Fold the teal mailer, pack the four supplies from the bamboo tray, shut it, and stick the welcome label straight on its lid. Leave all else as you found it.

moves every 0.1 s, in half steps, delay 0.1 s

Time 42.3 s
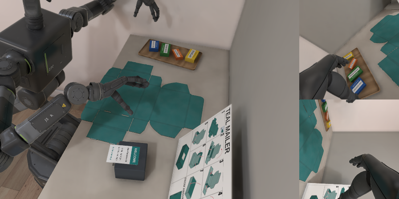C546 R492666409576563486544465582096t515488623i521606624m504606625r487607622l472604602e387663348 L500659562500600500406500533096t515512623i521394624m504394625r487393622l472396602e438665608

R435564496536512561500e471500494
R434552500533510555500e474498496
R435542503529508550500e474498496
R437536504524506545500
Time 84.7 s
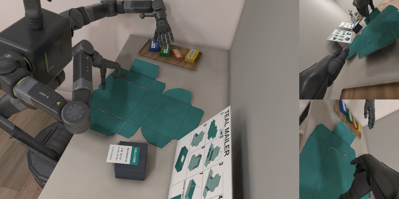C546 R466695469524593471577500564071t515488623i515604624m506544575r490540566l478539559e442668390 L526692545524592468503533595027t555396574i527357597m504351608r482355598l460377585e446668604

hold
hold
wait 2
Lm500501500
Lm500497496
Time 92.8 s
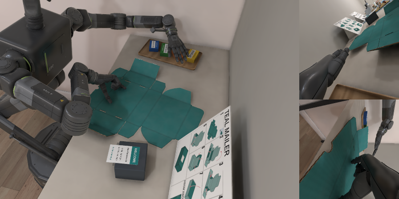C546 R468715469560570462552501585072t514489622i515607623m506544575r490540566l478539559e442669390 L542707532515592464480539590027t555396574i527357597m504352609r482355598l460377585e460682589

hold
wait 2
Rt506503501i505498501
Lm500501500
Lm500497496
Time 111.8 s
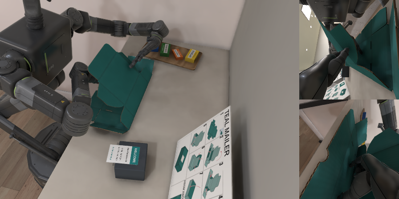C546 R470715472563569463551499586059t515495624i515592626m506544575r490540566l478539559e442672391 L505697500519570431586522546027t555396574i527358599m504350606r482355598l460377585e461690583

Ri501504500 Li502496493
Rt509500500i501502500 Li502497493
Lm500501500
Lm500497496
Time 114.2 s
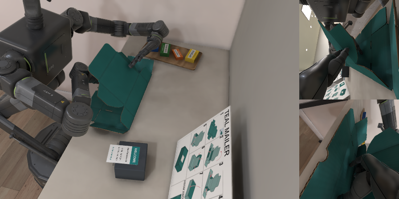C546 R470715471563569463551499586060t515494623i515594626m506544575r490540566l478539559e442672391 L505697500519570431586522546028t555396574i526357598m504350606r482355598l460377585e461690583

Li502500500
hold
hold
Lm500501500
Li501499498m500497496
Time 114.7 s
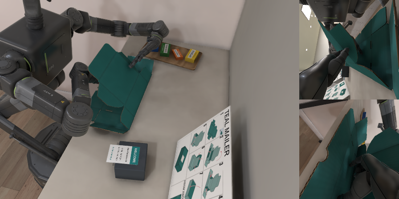C546 R470715471563569463551499586060t515494623i515594626m506544575r490540566l478539559e442672391 L506697500519570432586522546027t555396574i527358599m504350607r482355598l460377585e461690583

Li501499498m500496495
Li501499497
Rt511501500
Ri500499500 L505494499i501497496
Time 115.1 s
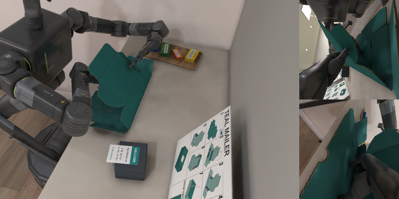C546 R470715471563569463551499586060t515494623i516594626m506544575r490540566l478539559e442672391 L505697500519570431586522546027t555396574i527359600m504350606r482355598l460377585e461690583

L515486498500498500500i501497495
L534476494500494500500i501497495m500501500
L553466490500492500500i502497494m500497496
L574464486502488501500i502496493
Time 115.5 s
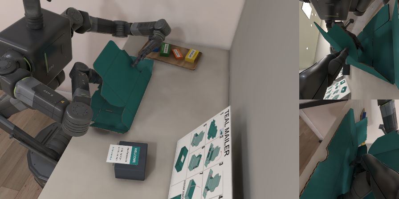C546 R470715471563569463551499586060t515494623i515594626m506544575r490540566l478539559e442672391 L512693499521570432584523549026t555396574i527358599m504352608r482355598l460377585e465689580

L592468483504484505500i502495492e553472450
Ri500498501 L601480483505480508500i501495491e553468446
L604496486504476509500i501495491e548470443
L602516493503472514500i500495490e539478446
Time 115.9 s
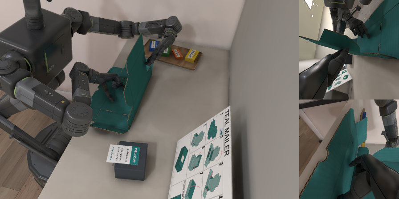C546 R470715471563569463551499586060t515494623i515594627m506544575r490540566l478539559e442672391 L531690497525573436576526559029t555396574i528354594m504350606r482355598l460377585e475684569

L596534504504470516500i499498497
Rt511501501i501500500 L584546520503468518500i499501502m500501500
Ri501501500 L569546537505468519500i499504506m500497496
Ri501502499 L549538558505466519500i499505506m500496495
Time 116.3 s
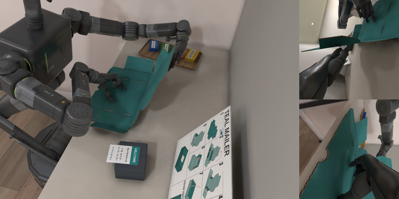C546 R470715471563569463551499586060t515494624i515593627m506544575r490540566l478539559e442672391 L548698500527578443559533574029t555396574i527353593m504352609r482355598l460377585e480681561

Rt511501500i501503499 L532522575508468519500
R499502495i501504499 L514504593509468517500
R499496495 L501490603511470516500
R499480495504500500500 L487482604512472514500
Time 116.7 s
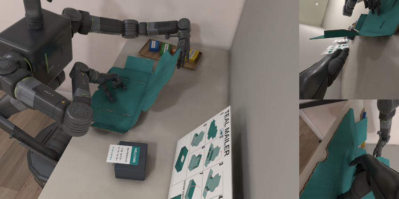C546 R470714471563569463551499586062t517494624i516597626m506544575r490540566l478539559e442672391 L552700517528584454538534586028t555396574i527357597m504350606r482355598l460377585e477679568

R498464496506502501500i499504499 L473478600512472514500m500501500e457486579
R497446498509508505500t505501500i499505499 L452476588508474514500m500497496e442488589
R497438498512512512500t493498501 L433476577505474515500
R497438498515516518500t490497501 L420476564503476514500
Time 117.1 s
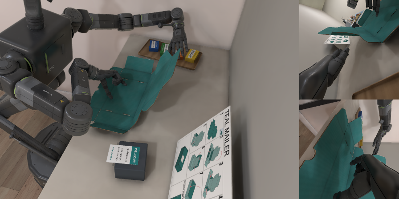C546 R470706471559573464555497584064t524494624i515602625m506544575r490540566l478539559e443668390 L545697535527589464519532593028t555396574i527357597m504351607r482355598l460377585e466677585

R497444493517522522500t491498500 L412476554502478513500
R497450493519526523500 L418478539500482512500
R496452495519526523500e507486509 L433482530499486509500
R496458495517524522500e507486509 L456488518500490507500
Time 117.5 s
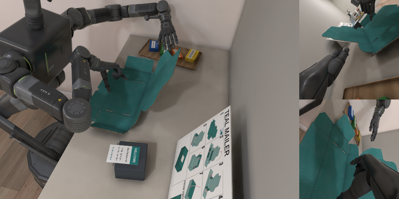C546 R469697470541585466567496574066t516492624i515602625m506544575r490540566l478539559e443665391 L530693545525591468504532595028t555396574i527357597m504350606r482355598l460377585e449671601

R499462495516522519500e506488506 L475494511
R498474496512516514500e504490505 L489498503
R499480497508512510500e503482502 L496498500
R498488499504506505500e503482502
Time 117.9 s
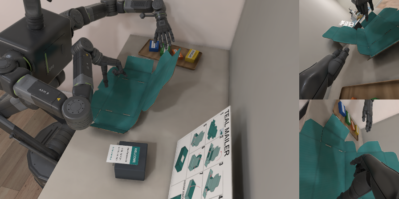C546 R468691470528591470576498565067t515492624i515602625m506544575r490540566l478539559e444663391 L527692546524592469501532595028t555396574i527357597m504350606r482355598l460377585e446667604

hold
hold
Lm500501500
Lm500497496
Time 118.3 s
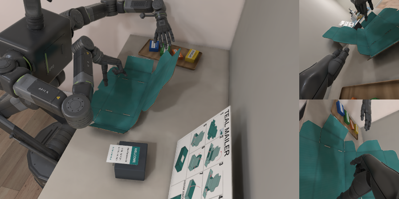C546 R468691470527592470577498564067t515492624i515602625m506544575r490540566l478539559e444661391 L527692546524592469501532595028t555396574i527357597m504350607r482355598l460377585e446667604

R497498498 Lm500496495 B498499499
B489497493
B474493483
B458490473
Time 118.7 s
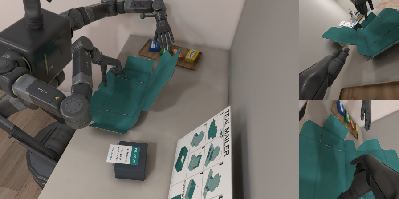C546 R464691468526592470578499562066t515492624i515602625m506544575r490540566l478539559e438661390 L525693543523592468503532595028t555396574i527357597m504350606r482355598l460377585e444667603

B449488467
Lm500501500 B447487467
Lm500497496 B453488470
B467492479
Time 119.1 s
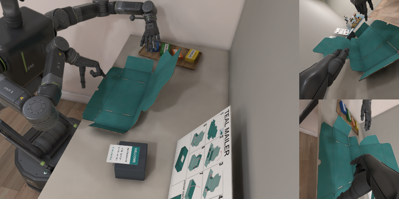C546 R438690463524591467583498555066t515492624i515602625m506544575r490540566l478539559e408661387 L505692532521592467512532594027t555396574i527357597m504352608r482355598l460377585e433667599

R511504497501500503500 B484496489
hold
hold
hold
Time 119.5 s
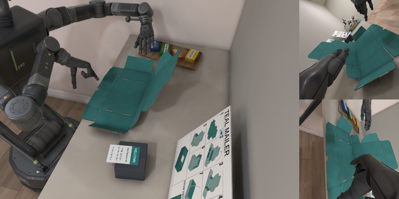C546 R436691462522592467584499554066t515492624i515602625m506544575r490540566l478539559e402662387 L504693530519592466513532594028t555396574i527357597m504350606r482355598l460377585e431668598

hold
hold
hold
hold
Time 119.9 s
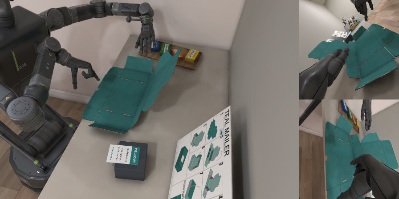C546 R435691462523592467584498554066t515492624i515602625m506544575r490540566l478539559e402661387 L503692530520592466514532594028t555396574i527357597m504350606r482355598l460377585e431667598

Lm500501500
Lm500497496
Lm500496495
Lm500496496
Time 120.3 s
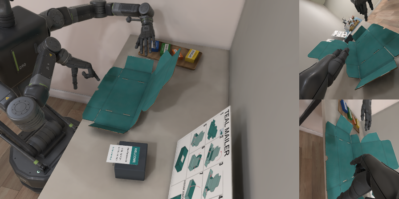C546 R436691462522592467584499554066t515492624i515602625m506544575r490540566l478539559e402661387 L504693530520592466514532594027t555396574i527357597m504351607r482355598l460377585e431667598

Lt501501502i501503504m500500499
Lt500507509i502510510m500540521r501519515l501505505
Lt494514515i502523519m500592510r504567522l504534519
Lt485520516i502527519m501605466r507602490l513574507
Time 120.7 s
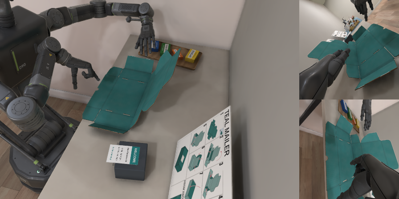C546 R435691462522592467584499554066t515492624i515602625m506544575r490540566l478539559e402661387 L503693530520592466514532594009t554402583i528367607m504390627r483378614l461386593e431667598

Lt479518511m501569441r507585447l516579471
Lt483510505m501524451r504543443l511552453
Lt491506502i500506503m500502481l506514463
Lt498503501m500500493l503499485
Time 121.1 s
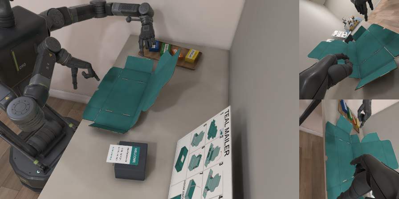C546 R435691462522592467584499554066t515492624i515602625m506544575r490540566l478539559e402661387 L503693530520592466514532594000t533419594i529387620m505461569r490463564l477464560e431667598

Rt500503500i500498500 Lt501503501m500499495r500499495l501499495
R498500499503502499500t500508500i500493500 L494500494502500501500t501502501l501500497
R499504502503504499500t500511499i500488499 L490502485503500502500t500502500
R502510504505510499500t500512495i500488494 L481506470508498507500t499501500
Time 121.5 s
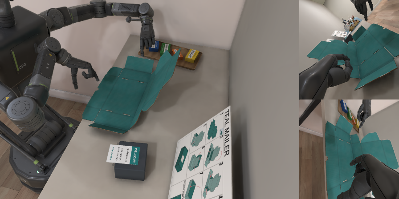C546 R436691462522592468585498553055t516499624i515594625m506544575r490540566l478539559e402662387 L503693529519592467513531594000t533422595i529390621m505460564r490462559l478463555e431667598

R503514507510514499500t500512489i500487487 L475512457511498509500
R507520509515520498500t500512484i500488484 L465518442515498514500
R508526510516524496500t501510492i500495496 L459522429518498517500
R509530512518526497500t500511498i501490496m500500498r500500498l500500499 L455526419519496519500
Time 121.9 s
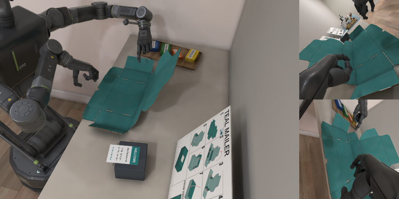C546 R437695464520594473591493541032t516514610i515579611m506544575r490540566l478539559e402667389 L497697519511596476510523597000t532422595i529390621m505460564r490462559l478463554e434670595

R509532512518528497500t500502497i501499497m500500499r500499500l501500500 L456530418519498516500
R509530512520528498500t499506497i501493496m500500498r500500499l501500499 L460534415515500514500
R509532512521530496500t501513495i502488496m500500497r500500497l500500498 L465536414513504513500
R509532512521530496500t500497498i500503499m500500501r500500501l500500501 L473540416509506508500
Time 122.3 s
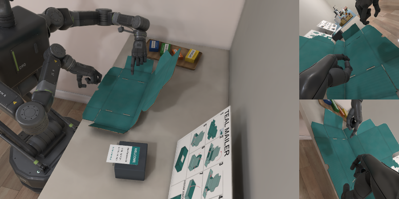C546 R439702467517597482597487522020t516523608i517571609m506544572r490540565l479539558e402675392 L489704503501599487508513599000t532422595i529390621m505460564r490462559l478463554e441677586

R509532512519528495500i499507499 L480542420505510503500
R509530512518528497500r500500502l500500502 L485538432502510501500
R507530511518526497500 L487532443500508500500
R505528510515524498500e497528517 L491522460500506500500
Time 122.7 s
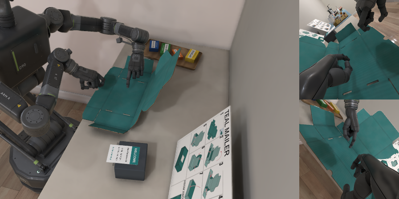C546 R441708470516598492599484502029t516517607i516578608m506544574r490540566l478539560e401683396 L486712490498599490513510599000t532422595i529390621m505460564r490462559l478463554e446684576

R504522509514520497500 L494516471
R503514507511516497500 L498506485
R502512504507510500500
R500504500503506499500
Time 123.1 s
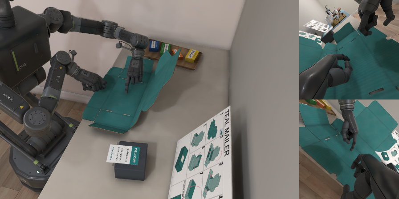C546 R443712471517598497598483489030t516516607i516578608m506544574r490540566l478539560e401687398 L485714486498599490515510598000t532422595i529390621m505460564r490462559l478463554e447686573

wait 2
R497498501
hold
R498502499 L498500499
R501510498 L498506499
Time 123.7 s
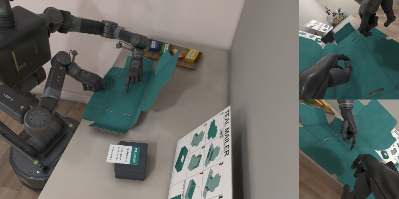C546 R443713472517598497598483488030t516516607i516578608m506544574r490540566l478539560e401687399 L485714486498599490515510598000t532422595i529390621m505460564r490462559l478463554e447686573

R504520498503498499500 L498514499
R505526499 L498522499498502499500e495502504
R507528497 L498526499
R508518498500500500500 L497520501
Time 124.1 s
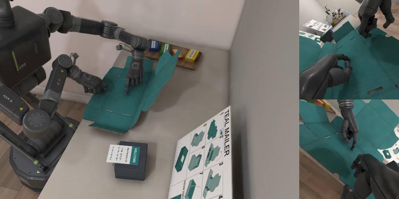C546 R444718471517598499598483489030t516516607i516578608m506544574r490540566l478539560e399689398 L486718486499599488516512598000t532422595i530389621m505460564r490462559l478463554e446686574

R509510496 L497518501i499501501
R512502496
R510498495
R505488496501500503500 Li499505502
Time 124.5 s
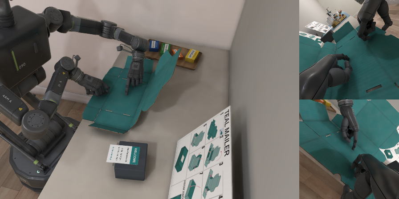C546 R446719471517599498598483489031t516515607i516578608m506544574r490540566l478539560e398690397 L486718486498599486516514598000t532422595i530387620m505460564r490462559l478463554e446687574

R505482496501500505500
R507476497504500509500 Li499506502
R509474496503502511500t499502499
R510470495503502514500 Li498506503
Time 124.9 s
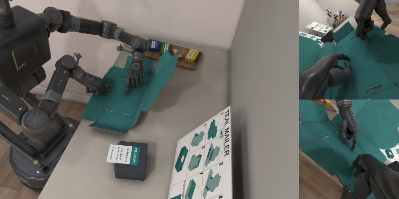C546 R446716471512599500599488489032t517514608i516578608m506544574r490540566l478539560e399688398 L486718486498599486516514598000t532422595i529388620m505460564r490462559l478463554e446687574

R513470494503500514500e514478504 Li498506503
R516470493503500514500t498503498e513476501 Li498507503
R519470492503500514500
R526466492505500515500t499504497
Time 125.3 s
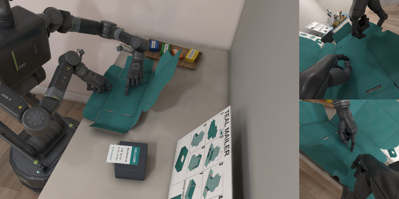C546 R448711470502600502599498488032t516514608i516578608m506544574r490540566l478539560e401685398 L486718486498599486516514598000t532422595i528388621m505460564r490462559l478463554e446687574

R531466491506500517500e519458500
R537468489505502515500t499505497e521448496 Li500508503
R543472486504502509500e517454499
R546480486t500504497
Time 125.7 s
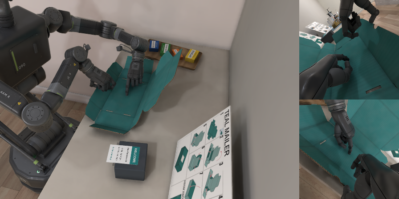C546 R453706469493600505599508488031t515515607i516578608m506544574r490540566l478539560e404677398 L485718486498599486515514598000t532422595i527389621m505460564r490462559l478463554e446687574

R550488486 Li501509503
R551500484
R551510484 Li502509503
R550520483
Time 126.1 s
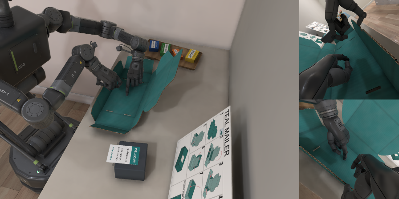C546 R461703467492600506599509488027t516519606i516578608m506544574r490540566l478539560e406674399 L486718486499599486515514598000t532422595i528389621m505460564r490462559l478463554e446687574

R546520486498500499500
R543514486t500499500 Li501510503
R540516487t500498500
R535518488t500497500 Li501511503
